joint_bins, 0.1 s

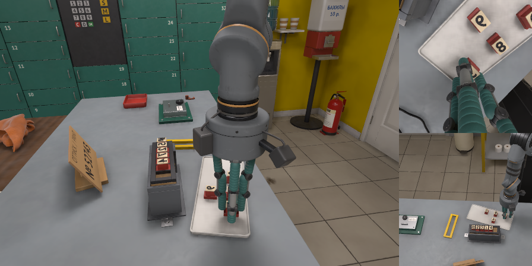R joints 15 14 47 126 -1 7 -17, 472 -188 919, 1 0 -100, -26 -97 0, 26. Torso joints 897. Camera 580 158 1265, -13 -88 -45, -99 15 -2

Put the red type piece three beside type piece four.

130 125 116 125 123 145 122 41 128
